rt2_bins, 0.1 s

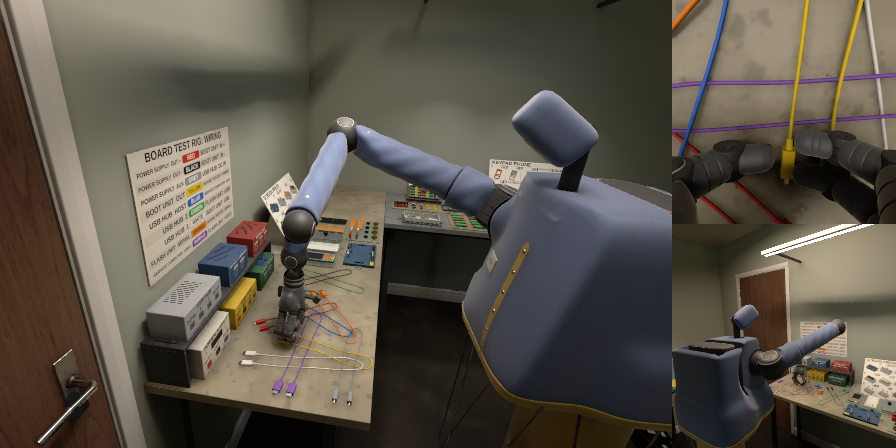R 679 -91 10, 1 0 -100, 27 96 1, 15, tips 0 -19 158, 15 18 160, -15 18 161. Base. Camera 531 771 739, 4 -92 -38, -100 -6 5

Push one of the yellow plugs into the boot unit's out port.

0 127 124 128 128 128 128 230 128 128 128 128 128 128 128 128 128 128 128 128
